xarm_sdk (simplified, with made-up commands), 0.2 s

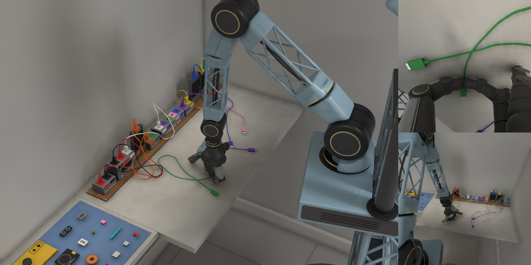R 531 -131 824, 5 -9 -99, 68 -72 10, 0, tips 0 -12 157, 30 109 170, 0 8 160, -30 104 172. Base. Camera 116 1435 2290, 22 -76 -61, -96 -27 -2
arm.set_servo_cartesian([531.0, -131.2, 823.9, 174.4, 1.4, 43.2])
arm.set_gripper_position(0)
arm.move_thumb(0.0, -12.1, 157.2)
arm.move_index(30.3, 108.6, 169.8)
arm.move_middle(0.0, 7.7, 160.0)
arm.move_ring(-30.3, 104.5, 172.4)
base.move(0.0, 0.0, 0.0)

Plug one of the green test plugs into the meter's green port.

arm.set_servo_cartesian([531.1, -131.1, 826.3, 174.4, 1.5, 43.2])
arm.move_thumb(0.0, 8.0, 142.9)
arm.move_index(30.3, 105.0, 171.8)
arm.move_middle(0.0, -23.9, 134.5)
arm.move_ring(-30.3, 107.7, 170.3)
